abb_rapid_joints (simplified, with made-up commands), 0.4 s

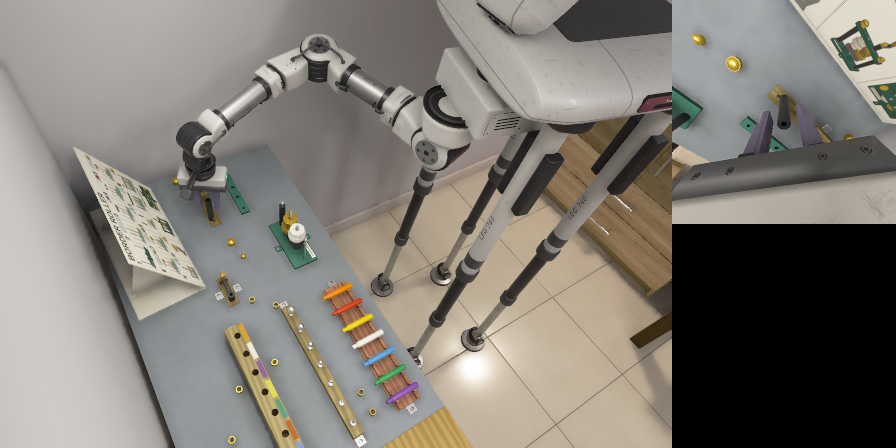R joints 61 97 -102 93 -83 78 -43, 768 -145 73, 0 0 -100, 96 -29 0, 33. Torso joints 579. Base. Camera 761 652 1056, -25 -54 -81, -95 29 10
MoveAbsJ [60.6,96.8,-101.5,92.6,-83.4,78.2,-42.8], v10, fine, tool0;
g_MoveTo 33.3;
Set_torso [579.3];
Set_base [0.0,0.0,0.0];

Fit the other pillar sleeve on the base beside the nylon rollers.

MoveAbsJ [60.6,96.4,-101.9,92.6,-83.8,77.8,-42.8], v20, fine, tool0;
g_MoveTo 0.3;
